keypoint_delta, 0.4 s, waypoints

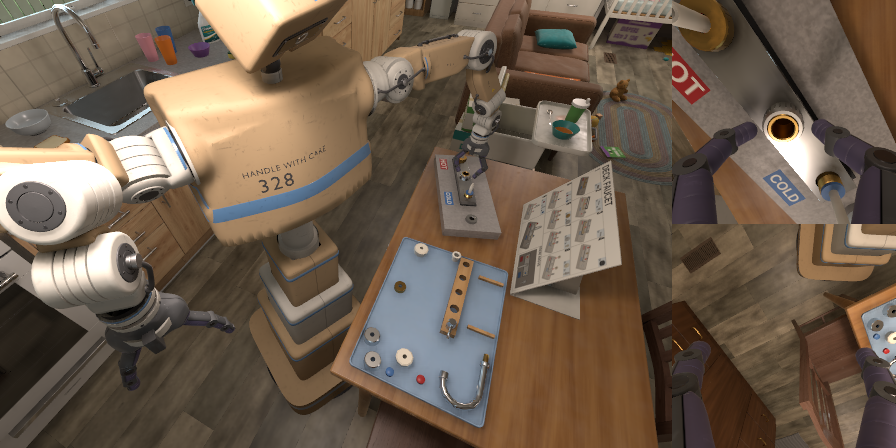R -246 499 173, 0 100 0, 83 0 56, 126, tips 0 -74 146, 0 74 147. L 485 823 963, 0 100 1, 78 0 -62, 48, tips 0 33 145, 0 -32 146. Base. Camera 1663, -2 76 65, 100 2 0

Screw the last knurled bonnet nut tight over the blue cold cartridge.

R499500499501500501501500501t500500500i500500500 L492454420499501506504501494t500497500i500506499 B500500500
